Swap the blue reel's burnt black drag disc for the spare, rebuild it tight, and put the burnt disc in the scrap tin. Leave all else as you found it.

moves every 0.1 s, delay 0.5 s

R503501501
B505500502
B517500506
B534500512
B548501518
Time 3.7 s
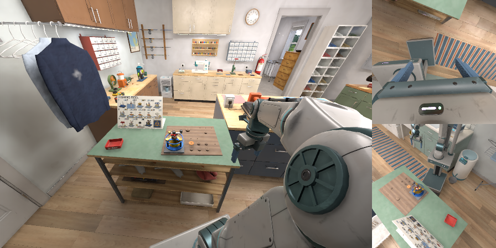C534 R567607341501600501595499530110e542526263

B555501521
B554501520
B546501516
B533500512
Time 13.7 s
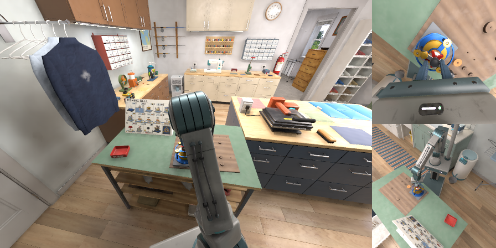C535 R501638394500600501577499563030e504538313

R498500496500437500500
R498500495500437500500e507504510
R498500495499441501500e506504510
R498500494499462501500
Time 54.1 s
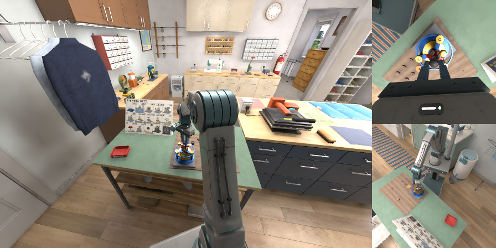C535 R501636394500600501426500568024e518537314

R555504501500518500500
R556509500500519499500
R555513500500519500500
R554516501500519500500
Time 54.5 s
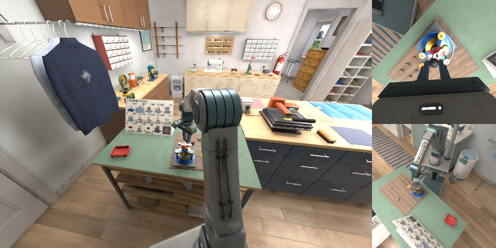C535 R504631394501600500429500570024e520535312

R553520501500519500500
R551523501500519500500
R548528500500519500500
R544532501500518500500
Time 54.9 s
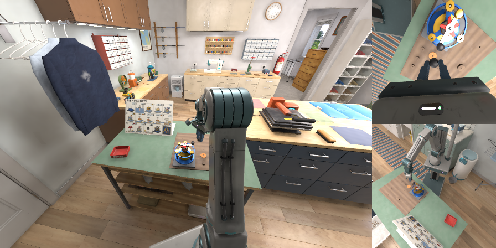C535 R524630394500600500446500584024e525535311

R535536500501517499500
R526536500501515499500
R514529499500511500500
R506520499500507500500
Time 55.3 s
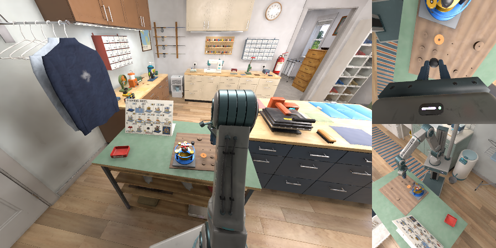C535 R548638394500600500475500597024e531537316

R502510499
hold
hold
hold
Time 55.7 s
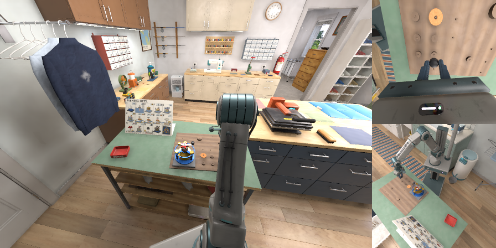C535 R562652394501600500498500600024e536543324

hold
R499500498
hold
hold
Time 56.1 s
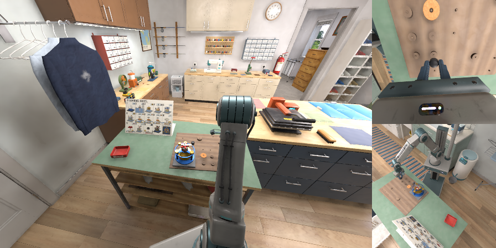C535 R564657395501600500505500600024e537545327

R500501499
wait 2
R501507498
R501514497
R501521497
R501523498e499515517
R501522498e499515517
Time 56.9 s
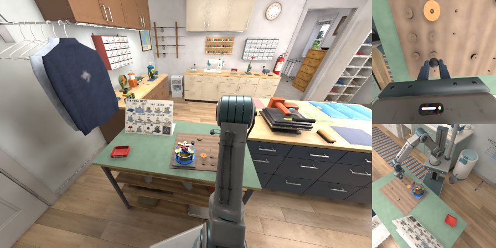C535 R563657394501600500505500600024e537545327

R501517499e499513515
R501512499e500510512
R501507499e499509510
R500504499
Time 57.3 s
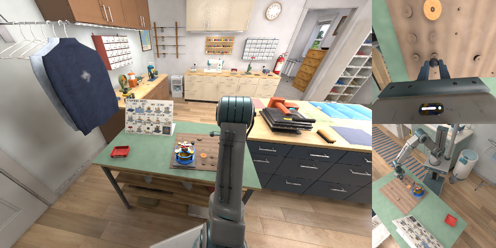C535 R563661394501600500505500600024e537547329

hold
hold
R501501499
hold
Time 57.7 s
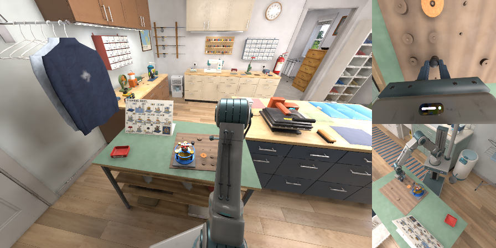C535 R564668394501600500505500600024e538550332

hold
hold
R500501499500500500514
R500501499500500500506
hold
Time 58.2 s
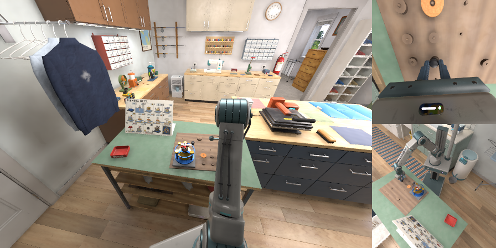C535 R564668394501600500505500600024e538550332

hold
R501498499
R501493499
R500485499
R497473498
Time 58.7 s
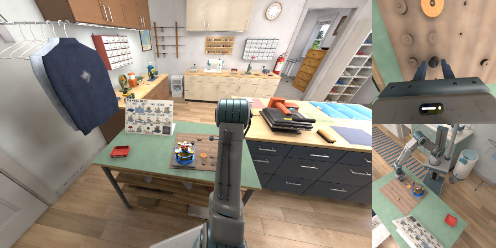C535 R564669394501600500504500600038e538550332

R491463499
R481455498
R471454498500500501505
R462457498
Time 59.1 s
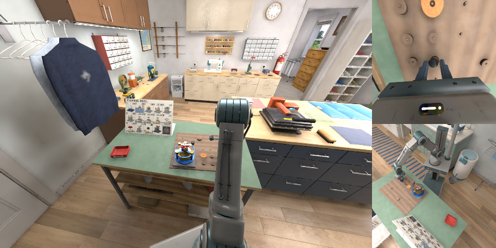C535 R564667394501600500505500600030e538549332

R456463498500500500500
R451468499
R449472499
R447476498
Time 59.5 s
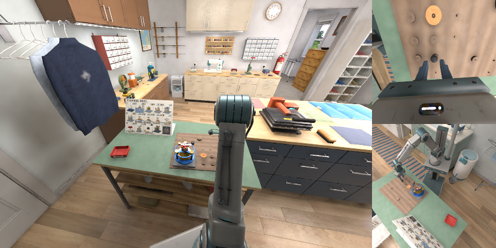C535 R561656394501600501505499600030e534543325

R445481498
R444485498
R445489498
R448494498
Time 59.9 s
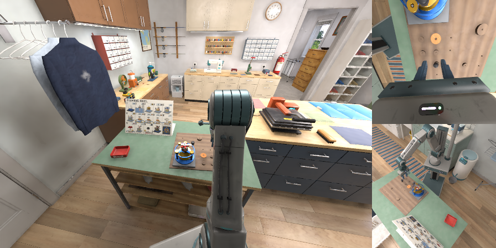C535 R542638394500600501505499600035e527536315

R456501498
R471507498
R486509499
R496506499
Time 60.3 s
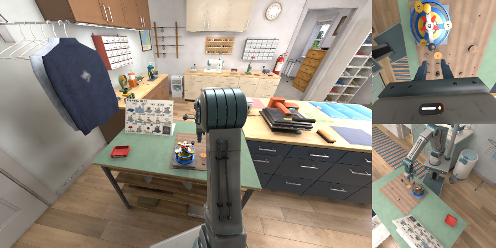C535 R520629394501600501505499600035e520534310

hold
hold
hold
hold
